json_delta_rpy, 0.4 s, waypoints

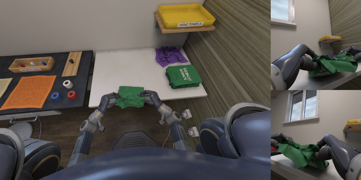R 373 -74 895, 47 79 -39, 64 0 77, 3, tips 15 34 126, 22 52 126, 6 52 126, -12 48 121, -27 49 110. L 374 70 903, 47 -79 -39, -64 1 -77, 3, tips 16 -35 125, 21 -54 126, 9 -54 126, -11 -43 120, -28 -49 109. Base. Head -6 60. Camera 97 -7 1465, 50 -5 -87, -11 -99 0

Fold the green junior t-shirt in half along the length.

{"right": {"position": {"x": 15.0, "y": -1.6, "z": 24.5}, "rotation": {"roll": -0.3, "pitch": 11.1, "yaw": -0.4}, "grip": 0.00, "thumb": {"thumb_x": 6.8, "thumb_y": 50.4, "thumb_z": -29.2}, "index": {"index_x": -3.8, "index_y": -30.0, "index_z": -15.7}, "middle": {"middle_x": -0.4, "middle_y": -14.5, "middle_z": -7.9}, "ring": {"ring_x": 0.7, "ring_y": -2.5, "ring_z": -1.8}, "little": {"little_x": 0.0, "little_y": -0.1, "little_z": -0.1}}, "left": {"position": {"x": 14.1, "y": 0.3, "z": 27.7}, "rotation": {"roll": -0.1, "pitch": 11.4, "yaw": 0.2}, "grip": 0.00, "thumb": {"thumb_x": 5.7, "thumb_y": -47.4, "thumb_z": -28.2}, "index": {"index_x": -2.9, "index_y": 27.5, "index_z": -14.6}, "middle": {"middle_x": -4.2, "middle_y": 15.2, "middle_z": -7.9}, "ring": {"ring_x": 0.0, "ring_y": 0.8, "ring_z": -0.4}, "little": {"little_x": 0.2, "little_y": -0.5, "little_z": 0.5}}, "base": {"forward": -0.2, "left": 0.1, "turn_left": 0.0}}
